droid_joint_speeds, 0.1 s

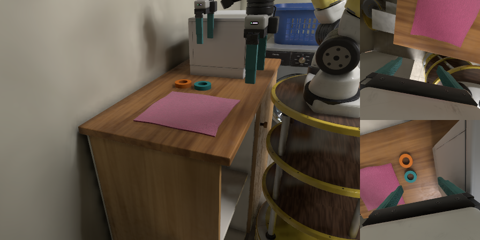R joints -30 27 -3 86 -7 72 30, 564 62 1105, 0 0 -100, 0 -100 0, 110. L joints -10 -17 -47 123 -22 65 -27, 289 424 1089, 0 0 -100, 0 -100 0, 110. Camera 163 1135 1306, 40 -80 -45, -90 -42 -5

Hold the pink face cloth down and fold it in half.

[-0.01, 0.01, 0.00, -0.02, 0.00, 0.03, 0.01, 0.00, -0.01, 0.02, -0.02, -0.02, 0.02, 0.02, -0.02, 0.00]
